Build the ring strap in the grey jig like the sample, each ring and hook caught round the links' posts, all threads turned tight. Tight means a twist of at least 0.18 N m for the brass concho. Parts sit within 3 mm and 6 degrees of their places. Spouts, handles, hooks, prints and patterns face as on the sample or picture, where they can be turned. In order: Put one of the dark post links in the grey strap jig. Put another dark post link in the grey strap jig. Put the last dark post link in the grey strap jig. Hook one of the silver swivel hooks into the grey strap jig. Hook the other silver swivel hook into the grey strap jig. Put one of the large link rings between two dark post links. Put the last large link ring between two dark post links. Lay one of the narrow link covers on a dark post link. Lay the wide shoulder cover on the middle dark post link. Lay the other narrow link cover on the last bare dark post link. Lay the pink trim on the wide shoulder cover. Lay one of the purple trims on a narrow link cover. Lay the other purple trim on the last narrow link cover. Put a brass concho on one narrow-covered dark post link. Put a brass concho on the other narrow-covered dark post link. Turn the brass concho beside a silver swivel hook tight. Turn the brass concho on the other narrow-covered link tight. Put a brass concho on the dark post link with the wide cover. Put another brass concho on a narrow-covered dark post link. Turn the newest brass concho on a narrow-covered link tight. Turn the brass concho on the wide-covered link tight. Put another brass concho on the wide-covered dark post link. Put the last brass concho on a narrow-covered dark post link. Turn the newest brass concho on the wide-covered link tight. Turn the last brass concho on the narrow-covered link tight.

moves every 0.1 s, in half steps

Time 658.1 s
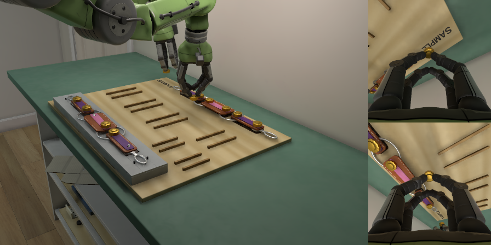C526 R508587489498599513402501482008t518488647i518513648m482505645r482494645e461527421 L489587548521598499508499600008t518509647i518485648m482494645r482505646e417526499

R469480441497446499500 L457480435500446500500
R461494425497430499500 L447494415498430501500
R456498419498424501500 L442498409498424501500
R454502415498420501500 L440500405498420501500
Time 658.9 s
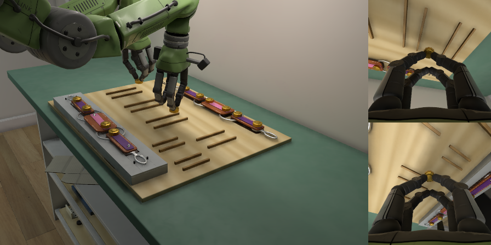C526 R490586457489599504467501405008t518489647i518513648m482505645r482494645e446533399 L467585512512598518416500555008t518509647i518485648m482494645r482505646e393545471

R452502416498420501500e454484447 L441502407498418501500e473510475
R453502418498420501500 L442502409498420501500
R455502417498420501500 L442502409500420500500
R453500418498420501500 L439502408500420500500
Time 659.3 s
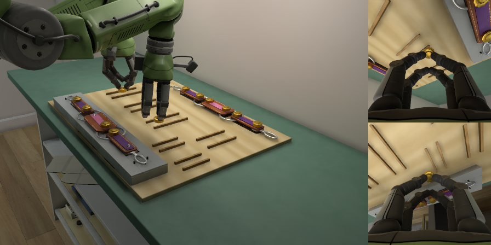C526 R481586440488599498524501403008t518489647i518513648m482505645r482494645e436530388 L454585494501598522400501501008t518509647i518485648m482494645r482505646e384548464

R453500418497420499500 L440500410498418501500
R453500418497420499500 L440502410498418501500
R453502418498422501500 L443502413498420501500
R457502423498426501500 L445502416498426501500
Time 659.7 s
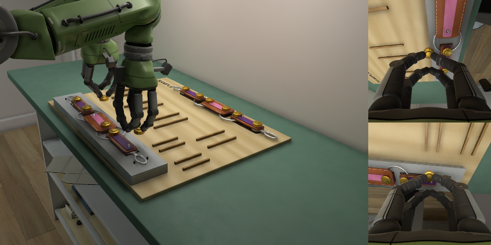C526 R472586423492599492572500430008t518489647i518513648m482505645r482494645e424525375 L443585476490598518415501447008t518509647i518485648m482494645r482505646e376547461

R461500432500434500500e448504449 L449502426498434501500
R473498453500454500500e463514464 L465502449498452501500
R484500477498474501500 L482502474498474501500
R494502492 L493502490498490501500
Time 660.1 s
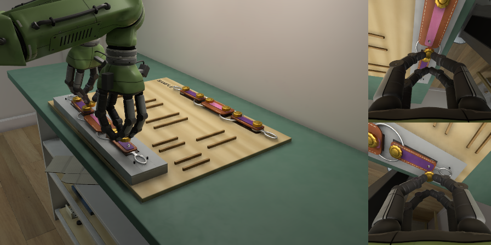C526 R467586414495599490589500454008t518489647i518513648m482505645r482494645e416526367 L436586466485598514434500425008t518509647i518485648m482494645r482505646e371541460

hold
L500500500
hold
hold
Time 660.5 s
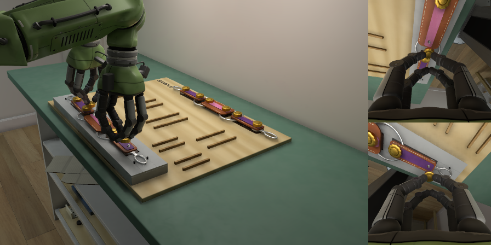C526 R467586414494599489589500454008t518489647i518513648m482505645r482494645e416525367 L436586466484598514434500425008t518509647i518485648m482494645r482505646e371541460

hold
hold
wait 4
R498500501 L498500501
L499502503
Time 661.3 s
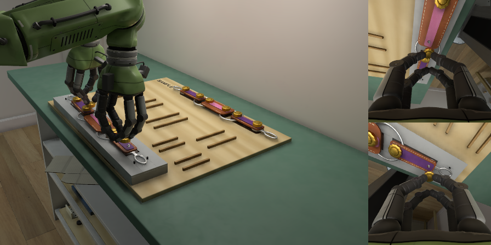C526 R467586414494599489589500454008t518489647i518513648m482505645r482494645e416526367 L436586466484598514434500425008t518509647i518485648m482494645r482505646e371541460

hold
hold
hold
R505504507500490500500 L504504492500488500500
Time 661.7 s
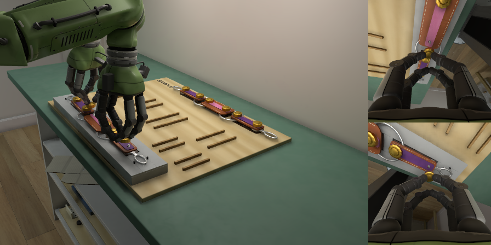C526 R467587415494599489589500454008t518489647i518513648m482505645r482494645e416526367 L436586466484598513435500424008t518509647i518485648m482494645r482505646e371541460

R508508512500482500500 L508508487500476500500
R508510512502482499500 L508510487500476500500
R504510509502488499500 L508510490500482500500
R502512506500490500500 L504512492500488500500
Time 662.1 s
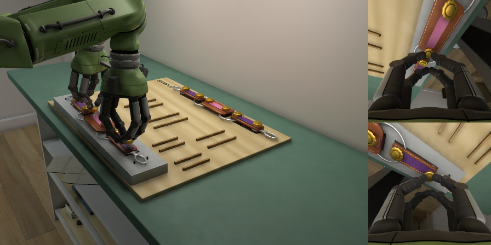C526 R469589417496599489594500465008t518489647i518513648m482505645r482494645e418526368 L438589464482598511447500415008t518509647i518485648m482494645r482505646e374542460

R502510503500492500500 L501510494500490500500
R501508502 L501506497
L499504498
R498504501 L499504498
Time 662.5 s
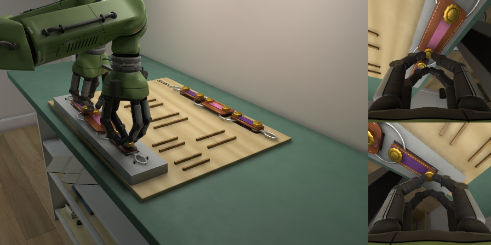C526 R469591417496599489595500467008t518489647i518513648m482505645r482494645e418527369 L439590463481598510450500413008t518509647i518485648m482494645r482505646e375543460

R498504501 L497506499
R498504501 L500506500
R499504498
L498502501
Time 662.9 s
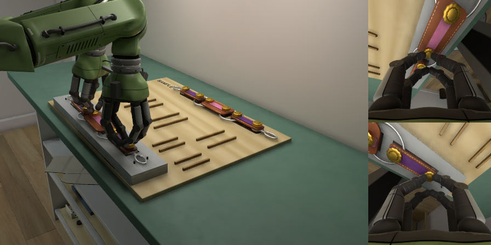C526 R469591417496599489595500467008t518489647i518513648m482505645r482494645e418528369 L439591463482598510450500413008t517509647i518485647m482494645r482505646e375543460

R498502501
hold
L498502501500500500500
hold
hold
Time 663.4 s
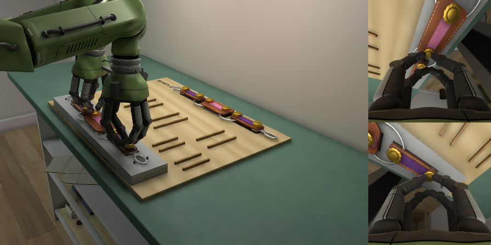C526 R469591417497599489595500467008t518489647i518513648m482505645r482494645e418528369 L439591463482598510450500413008t517509647i518485647m482494645r482505646e374544460

R496502501500524500500 L501500502500524500500
R494500502500550500500 L502500503500552500500
R492500506500582500500 L505500507500584500500
R491502508501606502500 L507500507500608500500
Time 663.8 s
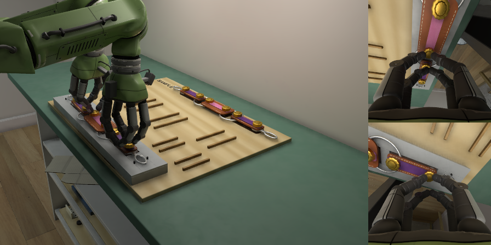C526 R468591418494599491579499439008t518489647i518513648m482505645r482494645e418529369 L439591464487598516424500435008t517509647i518485647m482494645r482505646e372544460

R491500511501618502500 L509500506500620500500
R492500513501620502500 L511500505500622500500
R495502513501620502500 L513500501500622500500
R499502513501620502500 L512500499501622502500
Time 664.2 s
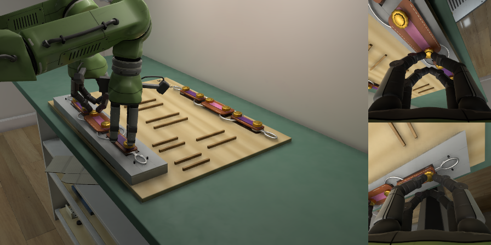C526 R467591420489599499507500400008t518488647i518513648m482505645r482494645e417533369 L442591465504598520401500516008t518509647i518485647m482494645r482505646e365544461

R502500513500620500500 L511500495500622500500
R504500512500620500500 L510500493500622500500
R507502510502620499500 L509500492502622499500
R508500509503620501500 L508500490502620499500
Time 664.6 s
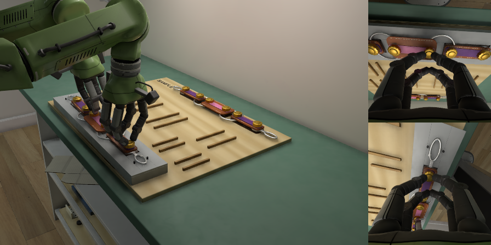C526 R468591423491599507437500422008t518488647i518513648m482505645r482494645e415537368 L445591464516598512440500580008t518509648i518485647m482494645r482505646e358543461

R512500506501620502500 L504500488500622500500
R512502504501620502500 L501500487500622500500
R513502501500620500500 L499500488502622499500
R513500498500620500500 L496500488502622499500
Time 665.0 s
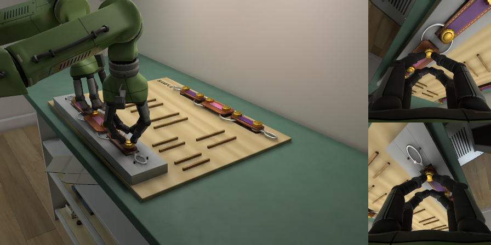C526 R470591424500599512400500497008t518488647i518513648m482505645r482494645e413540366 L445591461520598495522500598008t518509647i518485647m482494645r482505646e357542459

R512500496502622499500 L495502489500624500500
R510502493502620499500 L492500491500622500500
R509502492500620500500 L490500492502624499500
R506502488501620502500 L488500494502624499500
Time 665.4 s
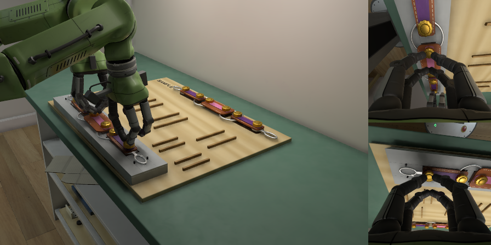C526 R473592423510599507440500580008t518488647i518513648m482505645r482494645e414542364 L443591458508598481593500536008t518509647i518485647m482494645r482505646e363540459

R505502487500622500500 L486500497500624500500
R503500486500620500500 L487500499500622500500
R498500487500620500500 L488500504500622500500
R495502486500620500500 L489500505500622500500
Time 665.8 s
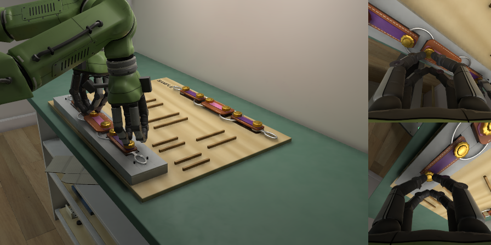C526 R474592421512599499511500599008t518488647i518513648m482505645r482494645e416543365 L441591458492598481592500461008t518509647i518485647m482494645r482505646e371536460

R492502488500620500500 L490500507500624500500
R490502490500620500500 L491500508500624500500
R489502491500622500500 L494500512499624498500
R487502495501616502500 L496500512499618498500
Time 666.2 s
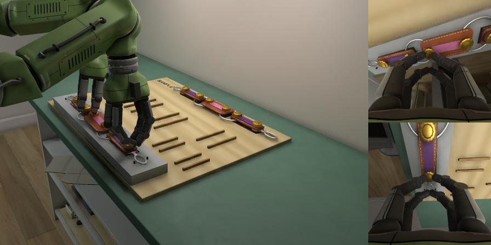C526 R472592418506599489588500547008t518488647i518513648m482505645r482494645e418545368 L438591461480598497519501402008t518509647i518485647m482494645r482505646e374530460

R488500496500596500500 L498500511500598500500
R492500498500572500500 L500500507500572500500
R494500499500542500500t500510495i500485493m500492496r500507496 L501500504500542500500t501491495i500514494m500508496r500492495
R496500501500518500500t500501498i500496497m500503500r500497500 L499498503500518500500t501501498i500505497m500497499r500504499
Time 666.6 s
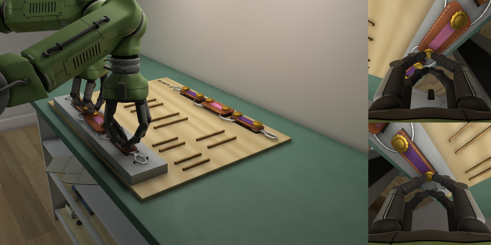C526 R470592417500599488600499495008t518488647i518513648m482506645r482494645e419546370 L438591463481598508465501406008t518509647i518485647m482494645r482505646e373527460

Rt500495499i500504499m500511501r500489501 Lt501507499i500498499m500490501r500512501
Rt500494499i500505499m500511501r500489501 Lt500508499m500490501
R500498500t500494500 Lt500507500i500496500r500509501
Rt500498501 L499500498500500500500t500503501m500496501
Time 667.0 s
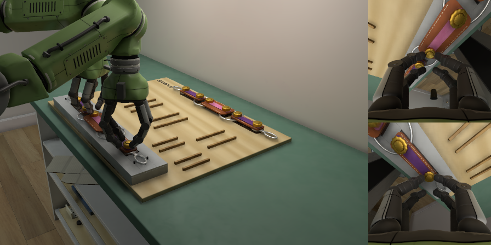C526 R470592417500599488600499493018t518483646i518517646m482516646r482484646e420546370 L438591463481598508463500407018t518517646i518484646m482484646r482516646e373527460

Ri500501500 Li500499500
R499500498500496500500 L499500498500496500500t500499500
R502498499500476500500 L498498497500476500500
R504498499500448500500 L495498493500450500500
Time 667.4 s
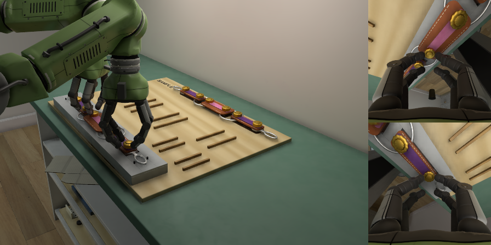C526 R470592417500599488600500496019t518482647i518518647m482517646r482482646e419546370 L438591463481598508465500406019t518518647i518483646m482483647r482518646e374528460

R508498502500416500500 L498498489500418500500
R509498503500392500500 L499500488500394500500
R509498506500380500500 L502500489499382498500
R508500509500378500500 L505500489499378498500
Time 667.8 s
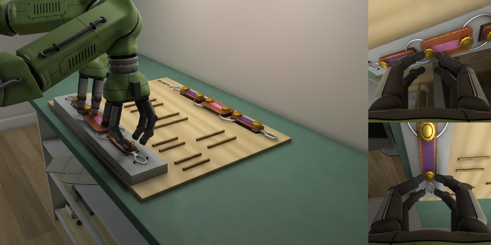C526 R473591418507599490583500556019t518482647i518518646m482517646r482482646e418545367 L438591460480598495526500404018t518517646i518483646m482483647r482518646e374531460

R508500512500378500500 L508500490500378500500
R504500512500378500500 L509500492500378500500
R500498514500376500500 L508498494500378500500
R497498514500376500500 L511500498500378500500
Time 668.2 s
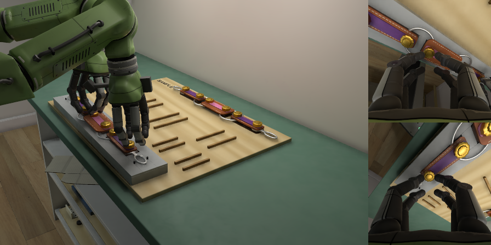C526 R474591421512599500498500600019t518482647i518518647m482517646r482482646e415543365 L441591458494598480595500468018t518517646i518483646m482483647r482518646e369538460

R495498513500378500500 L512500499500378500500
R494500512502378499500 L511500502500378500500
R491500511502376499500 L508500504500378500500
R487500509499376498500 L509500506500378500500
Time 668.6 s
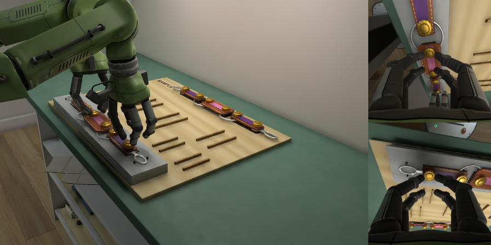C526 R473591424507599510422500563019t518482647i518518647m482517646r482482646e414542365 L444591458511598483586500552018t518517646i518483646m482483647r482518646e362542459

R485500506499376498500 L508500509500378500500
R484500501500376500500 L505500511500378500500
R484500499500376500500 L502500511500378500500
R485498496500376500500 L501498512500378500500
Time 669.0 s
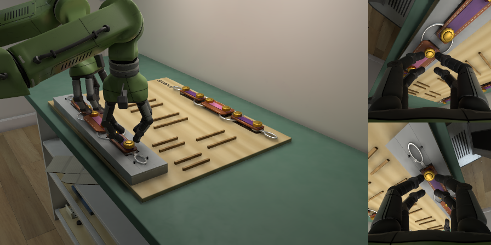C526 R469591425498599512402500479019t518482647i518518647m482517646r482482646e414540367 L445591461520598497516500599018t518517646i518483646m482483647r482518646e357543460

R485498493500376500500 L499498513499378498500
R488500489500378500500 L496500512499378498500
R491502487500376500500 L492502510500378500500
R493502486500376500500 L491502508500378500500
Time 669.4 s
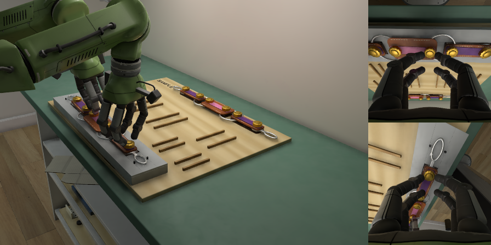C526 R467591423489599506453500411019t518482647i518518646m482517646r482482646e416538369 L445591464516598514435500576018t518517646i518483646m482483647r482518646e359545461

R497502485500376500500 L488502508500378500500
R499502484500378500500 L486504505500378500500
R503502486500376500500 L487502502500378500500
R505502487502376499500 L487502499500378500500
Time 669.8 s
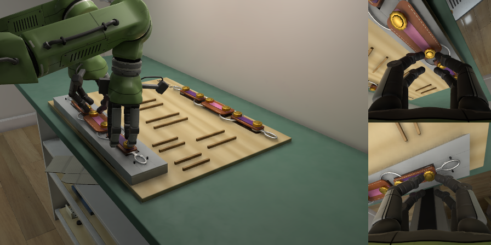C526 R466592420488599496528500404019t518482647i518518646m482517646r482482646e418534370 L442592465502598521400500510018t518517646i518483646m482483647r482518646e367546461

R508500487502376499500e502472496 L488500496500378500500e525502497
R509498489500380500500t500504499i500497500m500498500r500502500 L488500494500382500500t500498500i500502500m500503500r500498500
R510498493500400500500t500506499i500495500m500495500r500504500 L491498494500404500500t500500501i500504500m500505500r500496500
R508500497500428500500 L494500495498430501500t500501500m500505500
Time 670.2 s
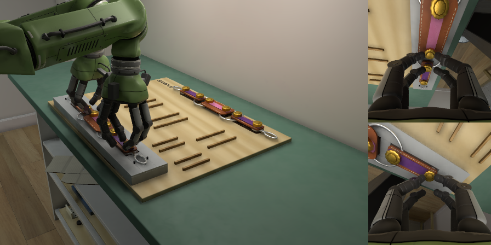C526 R469592417495599489594500465014t518486646i518516647m482515646r482484646e418529369 L439592464485598515432500427016t518517647i518484646m482485647r482516646e373546460

R504500499500464500500t500505500i500495500m500495500r500504500 L495500496500464500500t500501500i500504500m500506500r500496500
Rt500504500i500495500m500495500r500504500 L499500498500490500500i500504501m500506500r500496501
Rt500499500i500494500m500495500r500504500 L497500499i500504500m500506500r500496500
R497502499i500493499m500495500r500504500 Li500505500m500506500r500495500
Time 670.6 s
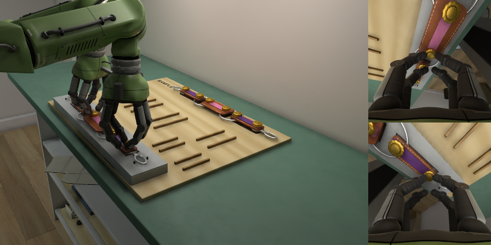C526 R470592417497599488598500481010t518488647i518514647m482510647r482488646e418528369 L439592464483598512444500417015t518518647i518487647m482491647r482512647e374545460

R497502499500502500500i500493499m500495500r500504500 Li500506500r500494500
Ri500492499r500504500 Lr500495500
Ri500492499r500504500 Li500507499r500495500
Ri500496498r500501499 Lt500498499i500505498m500504498r500496498
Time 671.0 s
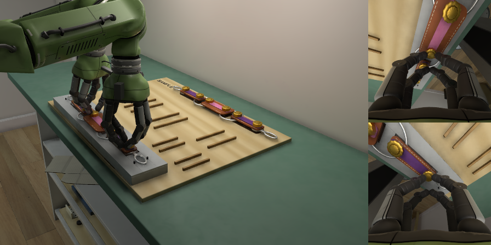C526 R470592417498599488598500481009t518487647i518512648m482506647r482492647e418528369 L439591464483598512444500417013t518518647i518488648m482494648r482508648e374545460

R494504499500502500500t500505498i500490495m500492496r500507497 Lt500493498i500512495m500511495r500490495
R492504498500520500500t500506498i500488495m500490496r500508496 L497504499498522501500t500489496i500518492m500517492r500485492
R488504501500546500500m500491496 L498502501498546501500t500490496i500520490m500519490r500483491
R486504505499580503500t500506498i500487495m500491496r500508496 L501502502500580500500t500494498i500515493m500514493r500487494
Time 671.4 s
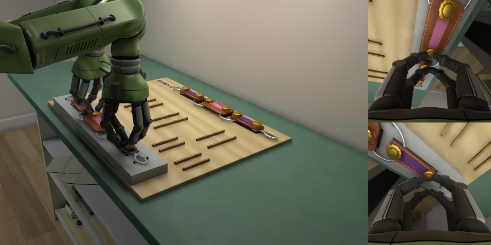C526 R470592417497599489595499467008t518487646i518512648m482504646r482493646e418529368 L439591464485598514433500426006t518512645i518489647m482496647r482506647e373546460

R485504506499608503500t501507497i500486494m500490495r500510496 L505504504500606500500t500499500i500511495m500510495r500491496
R485504510501622502500t501508497i500484493m500489494r500511495 L508504502501622502500t500499500i500513495m500511495r500490495
R486502512500626500500t500509496i500483492m500487493r500512494 L508502502501626502500t500498500i500514494m500513494r500488495
R489502515501626502500t500510496i500482492m500486493r500514494 L509504499501626502500t500497499i500515493m500514493r500486494
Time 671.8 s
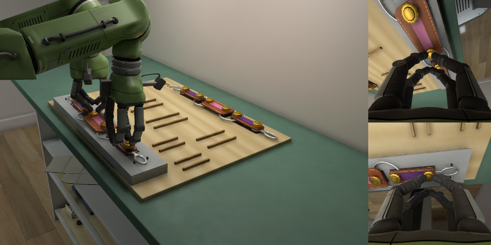C526 R467592419490599495542500409008t518487646i518512647m482504646r482493646e418532369 L442591465500598521400500496005t518510644i518489647m482495647r482507647e368546461

R492502517501626502500t500511495i500481491m500485492r500515493 L508504497500626500500i500517492m500516492r500485493
R498502518499626503500 L507504495500626500500t500496498i500518491m500517491r500484492
R501502519501626502500 L505504494500626500500t500495498i500519491m500518491r500483492
R504502517501626502500 L504504492500626500500r500483491
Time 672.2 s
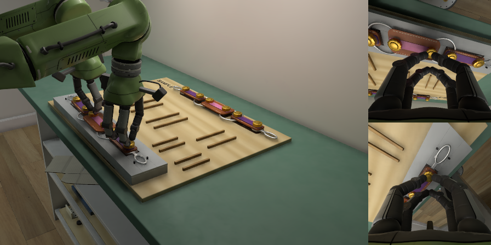C526 R467592422490599505457500410008t518487646i518512647m482504646r482493646e416537368 L445591464515598513433500575005t518511644i518490647m482496647r482506647e360545461

R507502514501626502500 L503504491500628500500
R511502512501626502500 L502504489502626499500
R514502510501626502500 L500504490501626497500
R516502506501626502500 L498504489499626498500
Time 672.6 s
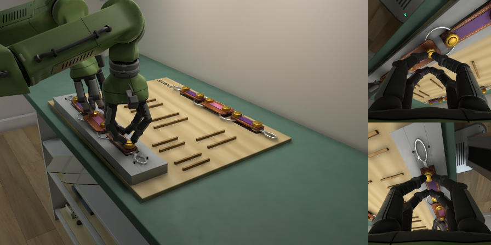C526 R469592424497599512403500475008t518487646i518511647m482504646r482493646e414540367 L445591460520598497515500599005t519511644i518490647m482496647r482506646e357544460

R517502500500628500500 L496504491500626500500
R518502498500626500500 L494504492502626499500
R515502494502626499500 L493504493499626498500
R513502491502624499500 L492504496499626498500
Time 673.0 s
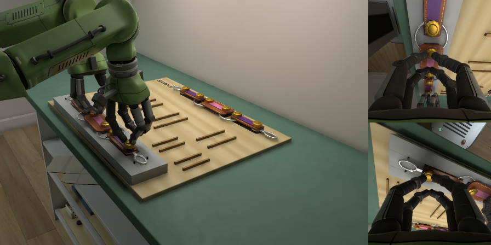C526 R472592424506599510414500551008t518487646i518511647m482504646r482493646e414542365 L443591458512598484580500560005t519511644i518490647m482496647r482506646e362543459

R511502488500624500500 L491504497499626498500
R507504485501624502500 L490504500500626500500
R506504484500624500500 L491504501500626500500
R500502483500624500500 L492504503500628500500
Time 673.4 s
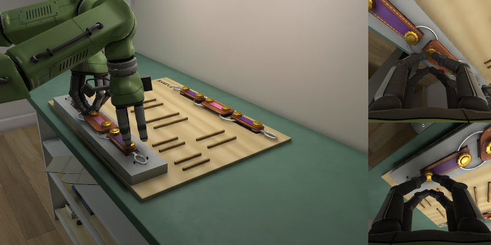C526 R474592422512599502485500599008t518487646i518512647m482504646r482493646e415543365 L440591458495598481597501477005t519510644i518490647m482496647r482506646e369540460

R498504482500624500500 L492502506497628499500
R493504483500624500500 L495502506497628499500
R490502485500624500500 L495504506498626501500
R487504487501624502500 L497504507498626501500
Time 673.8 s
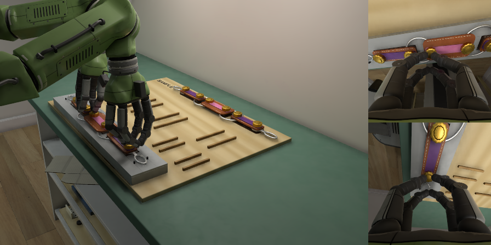C526 R473592418509599491575499567008t518487646i518512647m482504646r482493646e417544367 L438591461481598494533501406004t519509644i518489648m482496647r482506646e374534461

R483504490501622502500 L498504508498626501500
R484502494499604503500 L499504506498608501500
R486502497498580501500i500480491 L499504503498582501500
R491502497498548501500t501508496i500484492m500490494r500511494 L499502498498550501500t500498499i500516493m500513493r500488494
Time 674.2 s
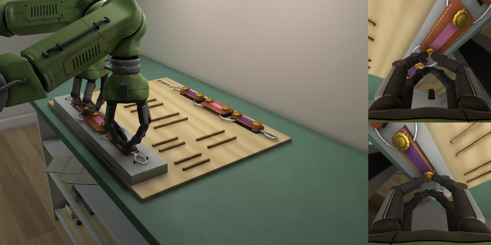C526 R471592417501599488600500505008t518487646i518512647m482504646r482493646e419546369 L438591463480598508466501406004t519509644i518489648m482496647r482506646e374530460

R493502497500522500500t501502498i500495496m500501498r500500498 L498502497498524501500t500503501i500505496m500500497r500499497
Rt500496500i500504499m500511500r500491500 Lt500507503i500496499m500489500r500509500
R496500498501500502500t500495501i500506500m500512501r500490501 L498502497500504500500t500508503i500494499m500487500r500510500
L498500497t500508503i500493500r500509501
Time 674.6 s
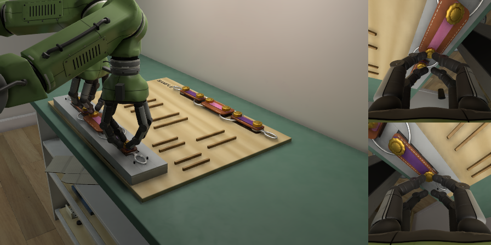C526 R470592417499599488599499489011t518486646i518513646m482509645r482489645e419546369 L439592464481598510452500412008t518511644i518487646m482491646r482510646e373530460

Lt500509503i500496501
R498498501500498500500 L499498498499500498500t500502500i500499500
R500498500500482500500 L499498498499484498500
R502496499500460500500 L497496495500462500500t500498499
